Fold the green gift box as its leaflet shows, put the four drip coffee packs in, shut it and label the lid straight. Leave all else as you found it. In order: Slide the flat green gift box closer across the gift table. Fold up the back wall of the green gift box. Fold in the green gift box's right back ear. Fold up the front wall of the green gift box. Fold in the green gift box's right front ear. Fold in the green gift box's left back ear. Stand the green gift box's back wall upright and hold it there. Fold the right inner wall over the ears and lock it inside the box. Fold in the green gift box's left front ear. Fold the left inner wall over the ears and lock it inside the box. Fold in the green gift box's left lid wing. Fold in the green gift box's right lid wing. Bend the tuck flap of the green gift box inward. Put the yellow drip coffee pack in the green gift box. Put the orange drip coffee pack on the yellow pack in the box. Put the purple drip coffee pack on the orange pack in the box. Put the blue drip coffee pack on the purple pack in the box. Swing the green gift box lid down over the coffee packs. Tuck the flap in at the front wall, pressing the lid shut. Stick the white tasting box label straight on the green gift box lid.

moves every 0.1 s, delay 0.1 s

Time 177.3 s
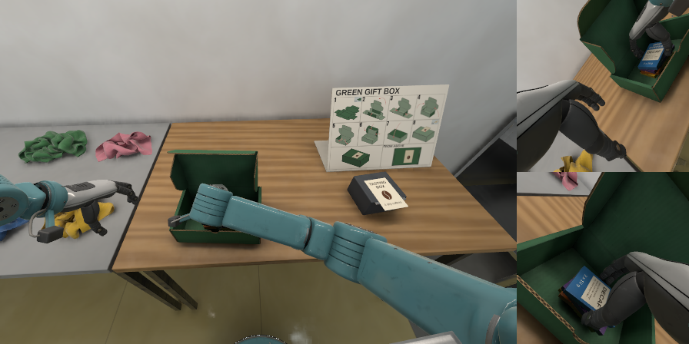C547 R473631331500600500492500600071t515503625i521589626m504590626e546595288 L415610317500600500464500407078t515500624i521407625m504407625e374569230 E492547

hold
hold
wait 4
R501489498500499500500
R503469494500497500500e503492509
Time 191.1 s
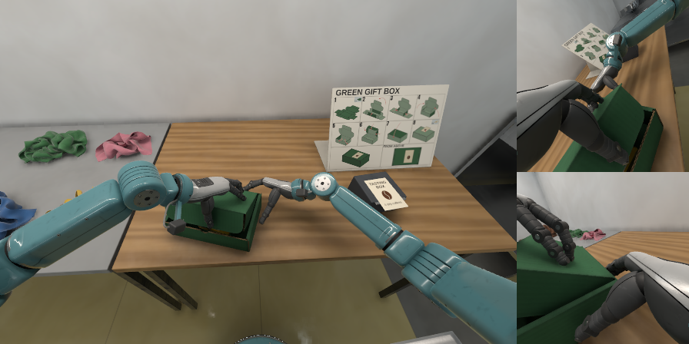C547 R497632338429559460448495585096t516488623i521606624m504606626e584600278 L481614323520598500430514430093t515507624i521399625m504399625e397581264 E492547

Ri500494502 L501504501502500499500
R499500499i500492502 L502506501504500498500
Ri501491503 L501505501
Ri501491503
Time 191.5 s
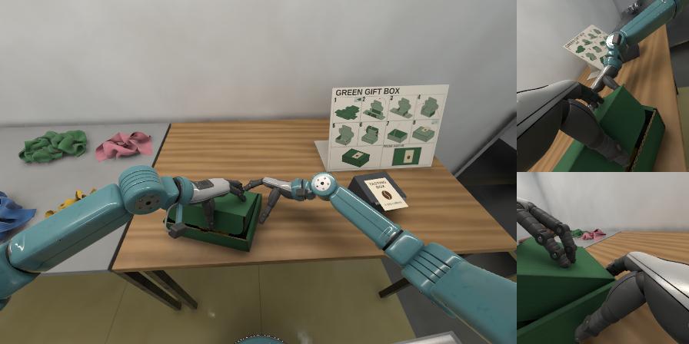C547 R497632338429559460448495585096t516488623i520604624m504606626e584600278 L481616323521598502430517431094t515509624i521400625m504399625e396582263 E492547

Ri501490503 Lt498494501
Ri501490502
Ri501491502 Li500499500
Lt498494501
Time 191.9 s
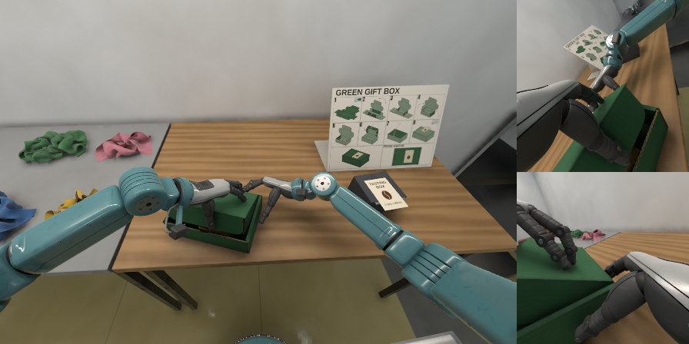C547 R497632339429559461448495585096t515487623i521599626m504606626e585600278 L481616323521598503430517431093t515508624i521400626m504399625e396582263 E492547

hold
hold
hold
hold
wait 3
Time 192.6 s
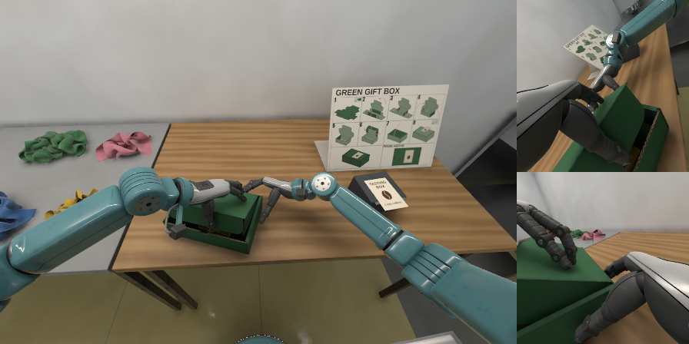C547 R497632339429559461448495585096t516487623i521598626m504606626e585600278 L481616323521598503430517431093t515508624i521399625m504399625e396582263 E492547

hold
hold
Ri501495501
hold
Lt499495502
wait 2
L500505497504500500500
L499509493506499501500
L499510491505499505500
Ri500496501 L500508492502499508500
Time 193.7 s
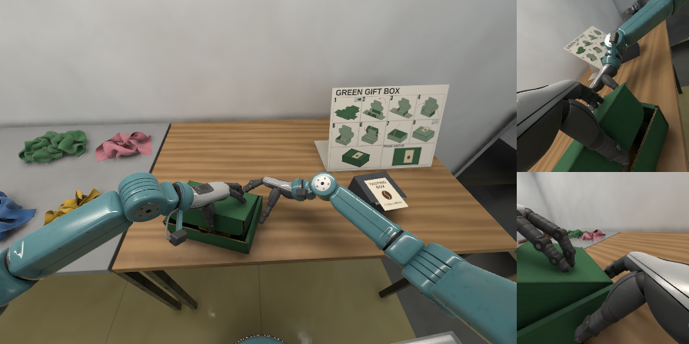C547 R497632338429559461448495585096t516487623i521598626m504606626e585600278 L481618322520598507430520431093t515507625i521399625m504399625e396583260 E492547

L501508493500499510500
L501509494499499511500
L501509494498500512500i501504501
L501511495497500512500t499499500
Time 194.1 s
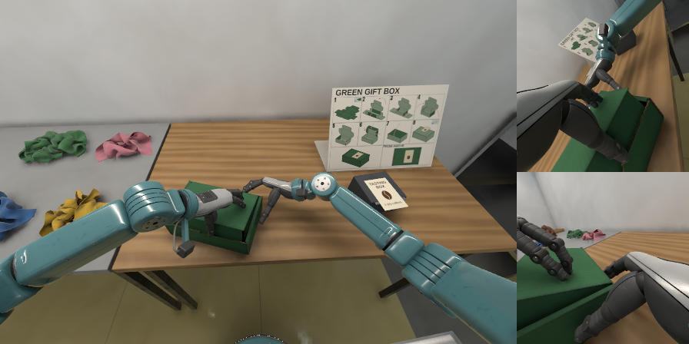C547 R497632338429559460448495585096t516487623i521598626m504606626e584600278 L481620320508599510430513430093t515505625i521396625m504397625e398585261 E492547

Ri500497500 L501512497497500508500i501505502m501502501
Ri500498500 L500512498497501505500t499500500m501503501
L500510498498501503500t499500500
Lt499500500
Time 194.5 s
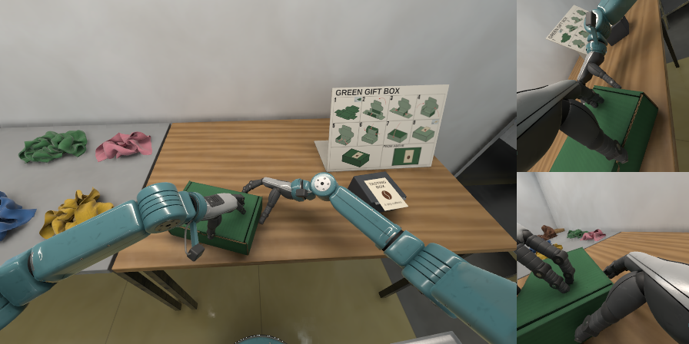C547 R497632338429559460448495585096t515487623i521598626m504606626e584600278 L481624319497600508429503430093t515506625i521400626m504397625e401585264 E492547

Lm501503501
Ri500497501 Li500501500
Lt500499500i500500499m501504501
Ri500495501
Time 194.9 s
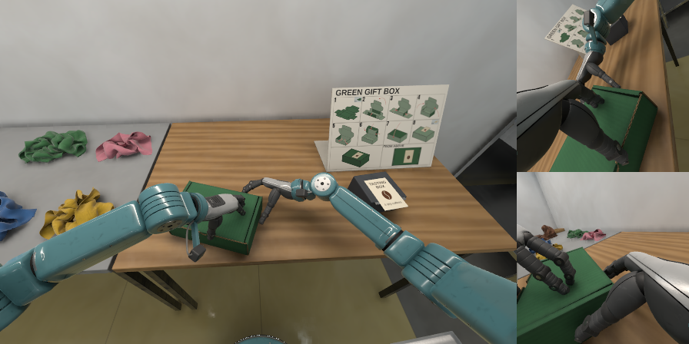C547 R497632338429559460448495585096t515487623i521598626m504606626e584600278 L481624319497600508429504430092t515507624i521402626m503398625e401585264 E492547

Ri500496501 Lt500499500i500500499
Li500500498
Li500499498
Ri500497500 Li500496497m502504501
Ri500498500 Lm502504502
